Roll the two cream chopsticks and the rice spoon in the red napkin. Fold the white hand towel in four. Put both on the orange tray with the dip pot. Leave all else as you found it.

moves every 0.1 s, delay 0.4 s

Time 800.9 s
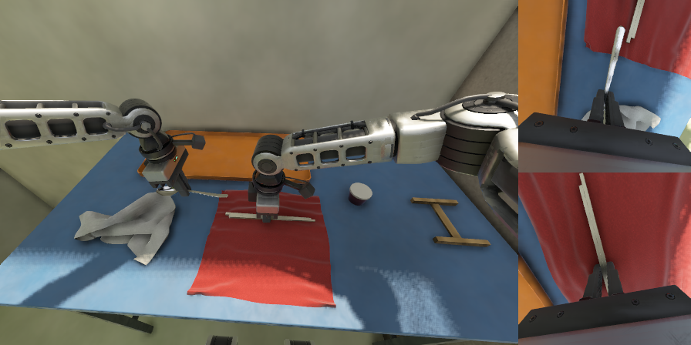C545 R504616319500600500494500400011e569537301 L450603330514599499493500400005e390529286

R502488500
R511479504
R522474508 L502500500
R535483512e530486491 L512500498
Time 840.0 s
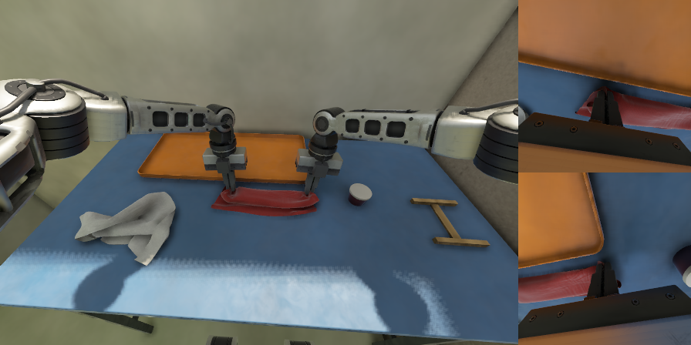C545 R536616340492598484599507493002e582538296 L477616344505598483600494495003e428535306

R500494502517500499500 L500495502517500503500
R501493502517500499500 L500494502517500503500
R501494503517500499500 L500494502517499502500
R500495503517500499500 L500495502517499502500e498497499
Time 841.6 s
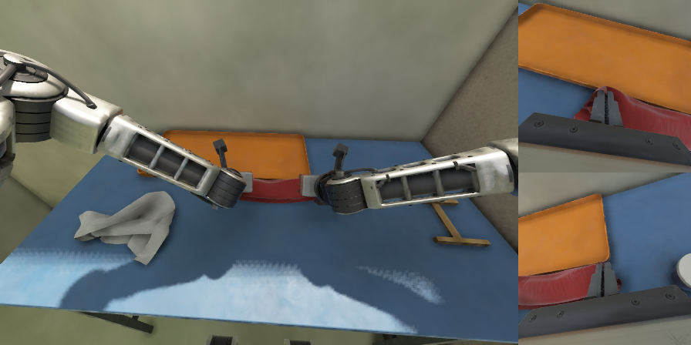C545 R536607345498561579600505499002e598537287 L478606349489560579599509507003e427529306

R499498493513500499500e498517498 L500498494512498501500e525503503
R499497489509500500500 L500497489509499500500e520498502
R499499491 L499499491
hold
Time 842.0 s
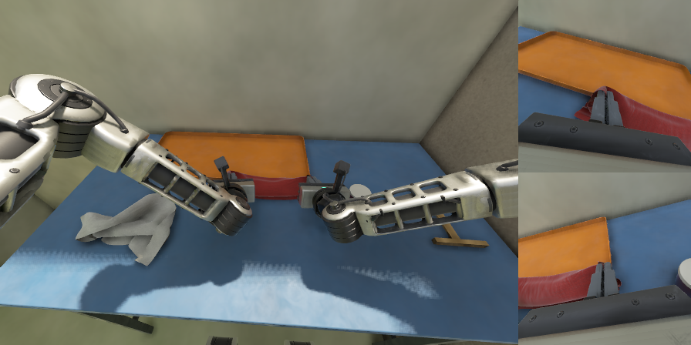C545 R536606346499541591600503500002e597543287 L477606349485540590599508513003e432534307

hold
hold
hold
hold
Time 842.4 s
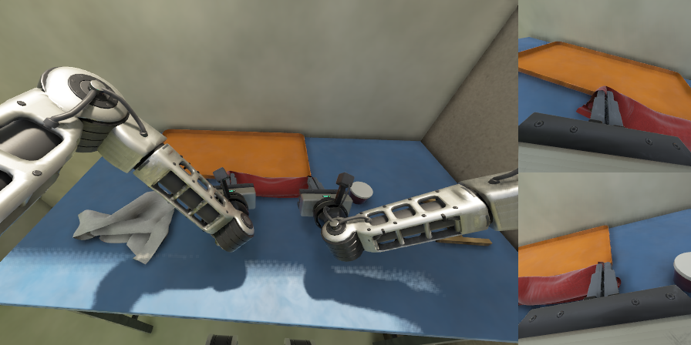C545 R536604342499531595600503500002e597547286 L477603346484530594599507515003e440533308

L500501500
hold
hold
hold
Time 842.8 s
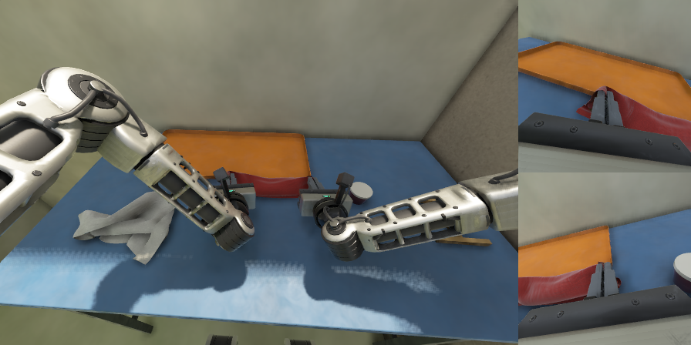C545 R536604342499531595600502500002e597547286 L477603346484530594599507515003e440533308

R500501496503500499500 L500502495502500500500
R499502490505500499500 L500503489505500500500e512506500
R499504485505500500500e501515495 L499504485505500500500e515507500
R499505482504500500500e504519491 L499504483504500500500e512508499
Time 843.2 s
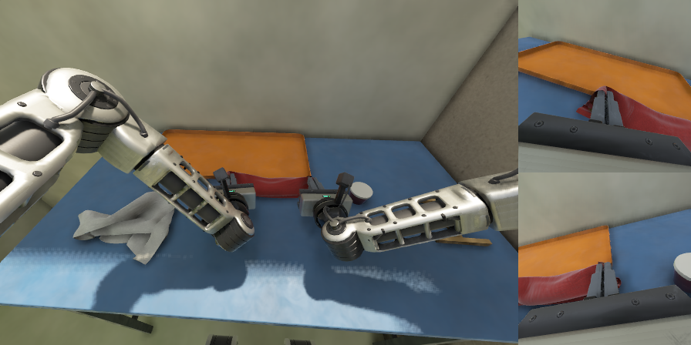C545 R536604342499531595600502500002e597547286 L477604346483530594599507515003e440533308

R499504484e503515492 L499504484e508508499
R499503488 L500503487e505507499
R500502493 L499502493e502505499
Le501500500
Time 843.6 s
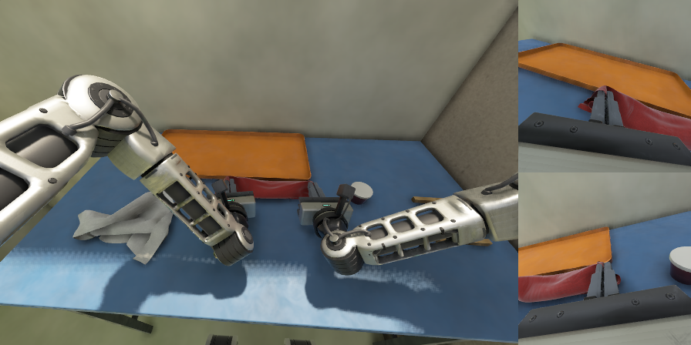C545 R536605337499525597600502500002e597551286 L477605341484525596599506515003e444535308

hold
hold
hold
hold
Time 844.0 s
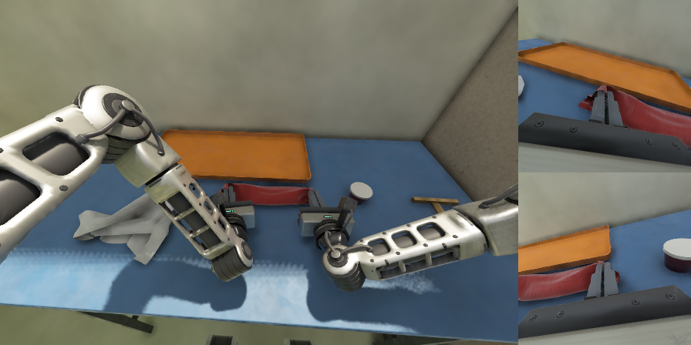C545 R535606333499524597600502500002e597556283 L477606337484524596599506515003e446538307

R500503497496500500500 L500503496496500500500
R500506493492500500500 L500507493492500500500
R499509491488500501500 L500509491489500501500
R499510490486500501500 L499509490486500501500
R499508491487500501500 L499508491487500501500
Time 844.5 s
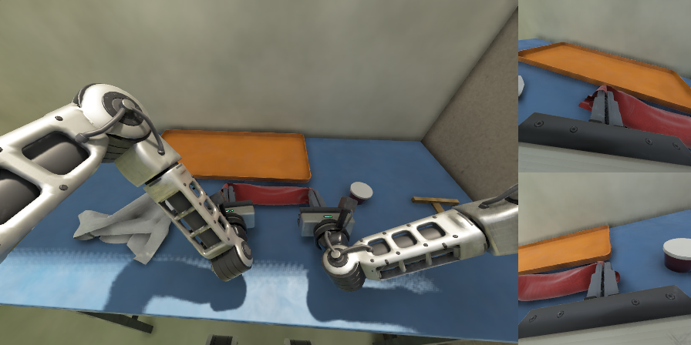C545 R535606333499524597600502500002e597556283 L477606337484524596599506515003e446538307

R500506493490500501500 L500507493490500500500
L500504496494499500500
R500501499
L500500501500500500500
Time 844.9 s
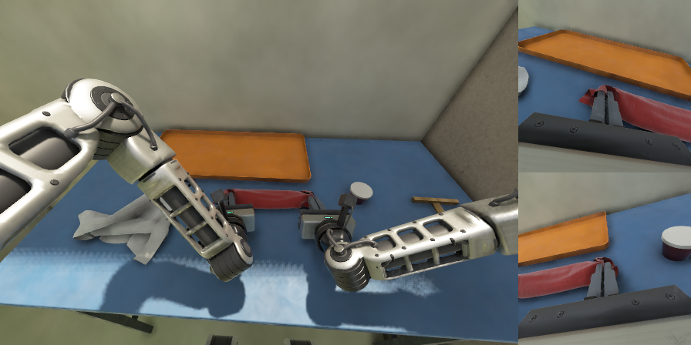C545 R535610329499542591600503500002e600553282 L477610332483541590599510514003e442535308

hold
hold
R500501500499500500500
hold
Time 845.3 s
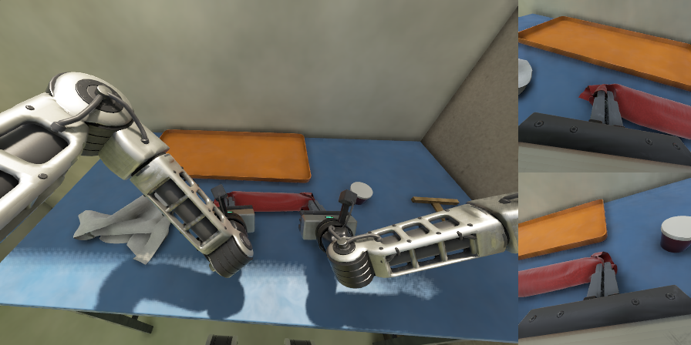C545 R535611327499548588600504500002e600553282 L477611331483547586598511514003e442534308

hold
hold
R500499500500500500520 L500500500500500500519
R500498499 L500499499
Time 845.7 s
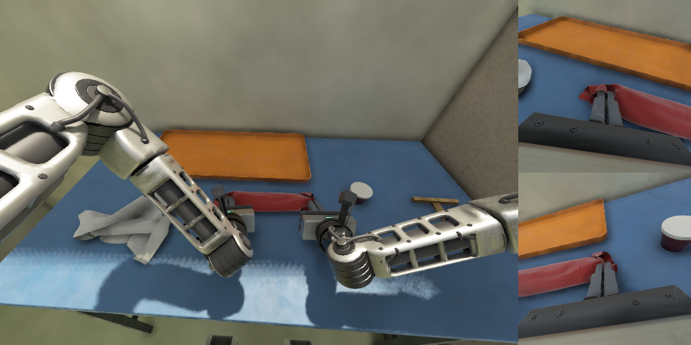C545 R535611327499548587600504500002e600553282 L477611331483547587598511514003e442534308

R500496495 L501497494
R500494490 L502494489499500500500
R500488485497501501500 L501489485496502500500
R501482484494503502500 L499485485493504500500
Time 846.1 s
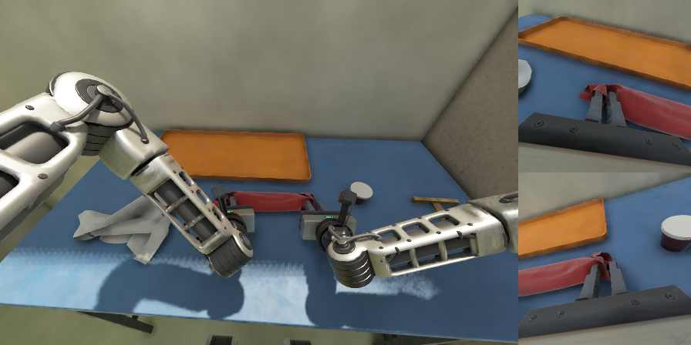C545 R535611327499549587600504499022e600552282 L477611331483547587598511514022e442534308

R501482489490506504500 L496486489488506499500e481472497
R500486494487508506500e503485503 L495489495484507499500
R500487497485509507500 L494490497483508500500
R500486499485509507500 L493489497483508499500
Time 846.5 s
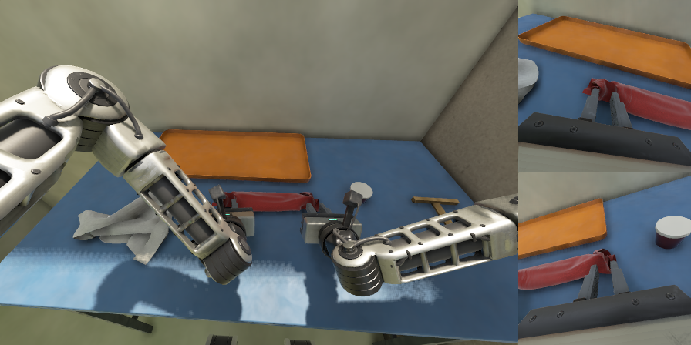C545 R535607322499551586600505498022e601552281 L477608326485551585599511511022e441533308

R500485499485508506500 L493489497483508499500e457480484
R500485499485508506500 L492490497483508499500e453493481
R500489499487509508500 L491491497484508500500e455500481
R500493499489510510500 L491492497484509501500e463502482
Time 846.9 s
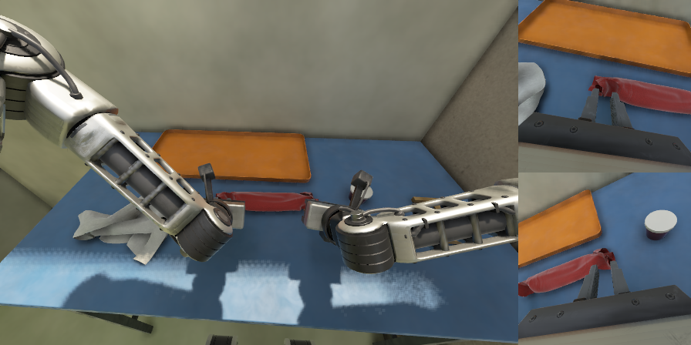C545 R535599320504570572598513482022e603544282 L474602323495571570599511496022e425516304

R500496499490511511500 L492494497485510502500e475497485
R499496499490511511500 L492496496486512503500
R499496499490511511500 L491497496486512504500
R500496499491510511500 L490498495486512504500
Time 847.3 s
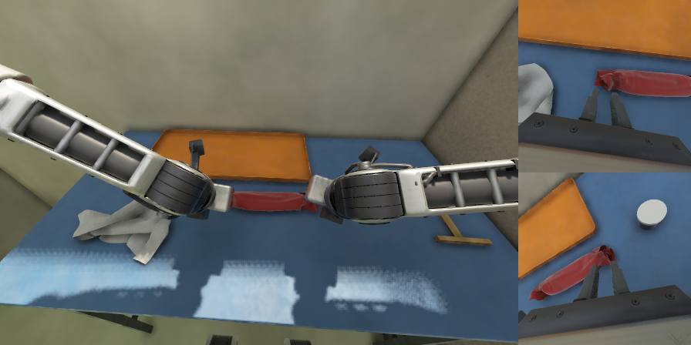C545 R535594319503581558593519469022e605540282 L471598322502585552598508483022e410514298

R500496499491510511500 L490498495486512504500
R499495500490511511500 L489498495487513505500
R499495500490511511500 L489498496487513505500
R499495500491510511500 L489498496486512504500
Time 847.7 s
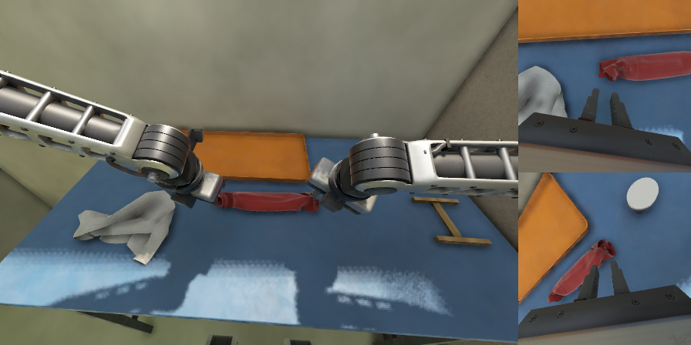C545 R535592319496590543581529448022e607539279 L467596320505596529592507462022e401511291

R499495500491510511500 L489498495486512504500
R499494500490511511500 L488499495486512505500
R499494500490511511500 L488498495486512505500
R499495501490510511500 L489497495487512504500
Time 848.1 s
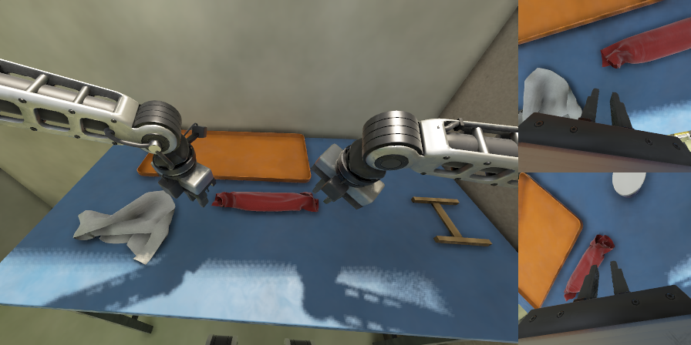C545 R534590318486594531565532432022e610539276 L462595318502600508583503445022e399510290

R499494501490510511500 L490498496489510503500
R499494500491510510500 L492499497491508503500
R499497500495506506500 L496499498495505502500
hold
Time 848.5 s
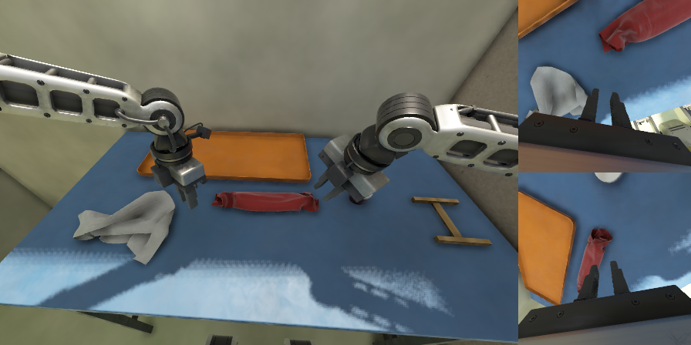C545 R534588319474594520547531417022e612539274 L457594316495599487572495431022e401512291

R500500500
hold
R500500500500500500500 L500500500500500500508
R500499500499501501500 L498500499500504499500
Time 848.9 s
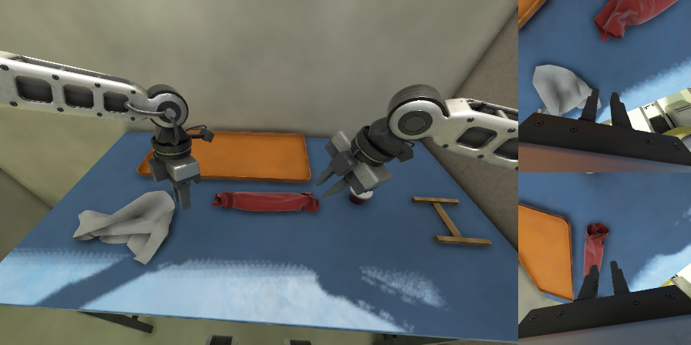C545 R534586319467593515536527411022e613540272 L455593315491597479566490426022e402512292

L496501498499509498500
R500499500499502502500 L495501496499513497500
R499499500498503502500 L494502495499516497500e495500496
R499499500497503502500 L494501495499518497500
R500499500498502503500 L494501495498518496500
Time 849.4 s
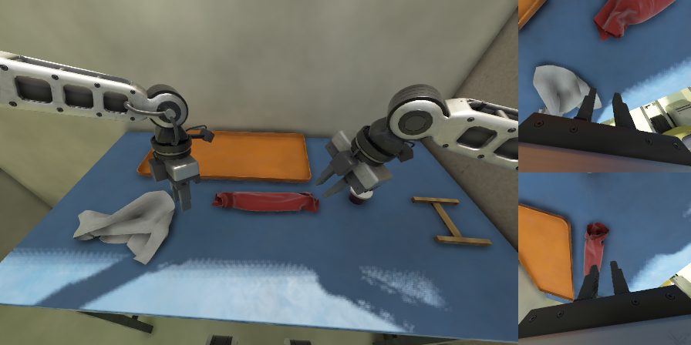C545 R534586319466593514536527411022e613540272 L454593314491597480564490424030e401512292

R500499500498502503500 L493502495498517496500
R500498500498502502500 L493502495498517496500
R500498501498502502500 L494501495498517496500
R500498501498503503500 L494501495499517497500
